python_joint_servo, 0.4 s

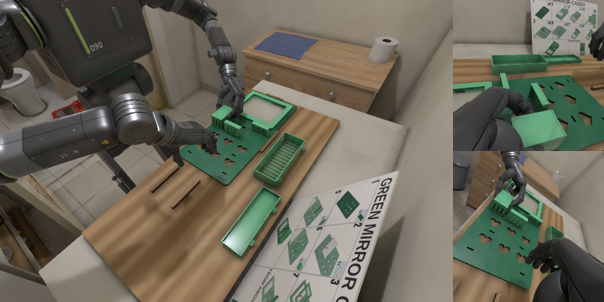R joints 71 43 -81 105 90 -55 -24, 418 -69 992, 0 0 -100, 16 99 0, 65, tips 15 7 124, 21 87 126, 4 87 125, -13 86 122, -27 88 110. L joints -19 60 -14 125 59 -26 42, 320 190 916, -1 -69 -72, -100 3 -1, 42, tips 16 -18 124, 24 -75 125, 7 -75 125, -10 -43 56, -22 -42 51. Torso joints 390. Base. Camera 748 -315 1440, -44 51 -74, 79 60 -6
right.servo_j([1.243, 0.747, -1.410, 1.830, 1.574, -0.964, -0.423])
right.gripper.move(0.065)
right.move_thumb(0.015, 0.007, 0.124)
right.move_index(0.021, 0.087, 0.126)
right.move_middle(0.004, 0.087, 0.125)
right.move_ring(-0.013, 0.086, 0.122)
right.move_little(-0.027, 0.088, 0.110)
left.servo_j([-0.337, 1.055, -0.248, 2.179, 1.030, -0.456, 0.737])
left.gripper.move(0.042)
left.move_thumb(0.016, -0.018, 0.124)
left.move_index(0.024, -0.075, 0.125)
left.move_middle(0.007, -0.075, 0.125)
left.move_ring(-0.010, -0.043, 0.056)
left.move_little(-0.022, -0.042, 0.051)
torso.move(0.390)
base.move(0.000, 0.000, 0.000)

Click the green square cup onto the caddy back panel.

right.servo_j([1.243, 0.746, -1.410, 1.828, 1.576, -0.964, -0.424])
right.gripper.move(0.064)
right.move_little(-0.028, 0.090, 0.109)
left.servo_j([-0.331, 1.048, -0.264, 2.164, 1.033, -0.447, 0.722])
left.gripper.move(0.027)
left.move_thumb(0.019, -0.055, 0.112)
left.move_index(0.022, -0.056, 0.121)
left.move_middle(0.006, -0.056, 0.119)
left.move_ring(-0.011, -0.042, 0.056)
